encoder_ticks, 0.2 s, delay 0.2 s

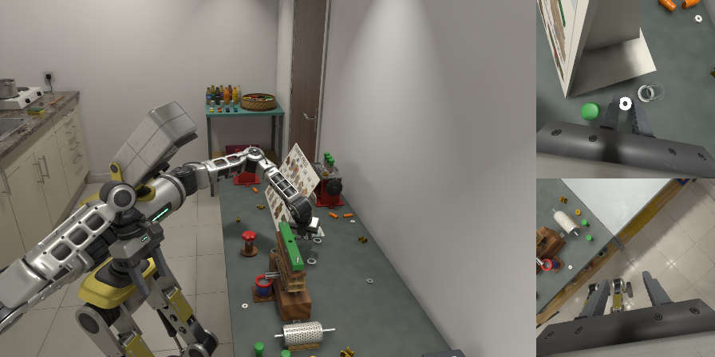R joints 135 72 -84 128 -62 109 -118, 295 -270 333, 29 0 -96, 0 -100 0, 57. L joints 97 63 -115 94 -113 87 -54, 448 456 44, 0 48 -88, 100 1 1, 20. Torso joints 358. Base. Camera 775 -803 911, -33 84 -43, 93 37 2
3584,2864,1090,3507,1343,3289,701,57,3148,2761,740,3122,765,3034,1434,20,358,0,0,2048

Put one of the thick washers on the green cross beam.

3585,2864,1090,3507,1343,3289,701,57,3266,2816,798,3188,789,3141,1279,16,358,0,0,2048
